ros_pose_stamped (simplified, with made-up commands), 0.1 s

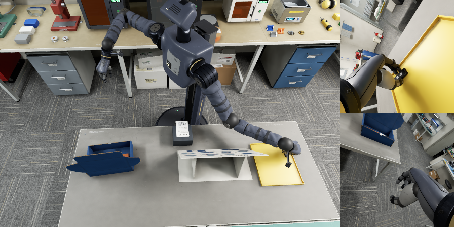R 447 -282 183, 0 0 -100, 87 50 0, 25, tips 15 19 124, 15 75 126, 6 44 74, -10 40 66, -21 39 60. L -198 745 22, -20 -23 -95, 77 -64 -1, 19, tips 15 -29 125, 23 -64 126, 6 -63 126, -10 -40 66, -21 -39 59. Base. Camera 668 736 1186, -32 -45 -83, -81 58 0
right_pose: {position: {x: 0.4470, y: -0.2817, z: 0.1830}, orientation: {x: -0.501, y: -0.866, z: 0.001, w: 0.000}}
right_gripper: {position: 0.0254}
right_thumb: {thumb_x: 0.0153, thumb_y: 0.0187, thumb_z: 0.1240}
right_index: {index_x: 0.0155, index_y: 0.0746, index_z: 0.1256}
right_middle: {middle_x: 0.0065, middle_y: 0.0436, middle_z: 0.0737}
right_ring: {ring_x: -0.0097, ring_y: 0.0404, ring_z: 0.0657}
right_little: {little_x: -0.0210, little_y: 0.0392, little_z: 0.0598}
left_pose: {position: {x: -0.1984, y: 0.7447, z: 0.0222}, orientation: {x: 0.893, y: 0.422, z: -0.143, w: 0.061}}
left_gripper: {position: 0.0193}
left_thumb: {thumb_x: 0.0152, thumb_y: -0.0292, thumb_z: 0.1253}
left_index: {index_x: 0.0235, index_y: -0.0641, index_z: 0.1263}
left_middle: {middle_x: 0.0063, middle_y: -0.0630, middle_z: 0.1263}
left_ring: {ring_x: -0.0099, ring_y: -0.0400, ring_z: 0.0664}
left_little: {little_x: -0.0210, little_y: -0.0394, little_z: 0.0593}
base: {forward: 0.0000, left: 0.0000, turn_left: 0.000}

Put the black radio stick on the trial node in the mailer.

right_pose: {position: {x: 0.4470, y: -0.2810, z: 0.1833}, orientation: {x: -0.501, y: -0.866, z: 0.001, w: 0.000}}
right_gripper: {position: 0.0253}
right_thumb: {thumb_x: 0.0157, thumb_y: 0.0189, thumb_z: 0.1241}
right_middle: {middle_x: 0.0065, middle_y: 0.0441, middle_z: 0.0730}
right_ring: {ring_x: -0.0097, ring_y: 0.0403, ring_z: 0.0657}
right_little: {little_x: -0.0215, little_y: 0.0393, little_z: 0.0593}
left_pose: {position: {x: -0.1980, y: 0.7436, z: 0.0216}, orientation: {x: 0.893, y: 0.422, z: -0.142, w: 0.066}}
left_gripper: {position: 0.0020}
left_thumb: {thumb_x: 0.0167, thumb_y: -0.0483, thumb_z: 0.1187}
left_index: {index_x: 0.0230, index_y: -0.0555, index_z: 0.1232}
left_middle: {middle_x: 0.0058, middle_y: -0.0529, middle_z: 0.1222}
left_ring: {ring_x: -0.0099, ring_y: -0.0400, ring_z: 0.0644}
left_little: {little_x: -0.0210, little_y: -0.0394, little_z: 0.0573}
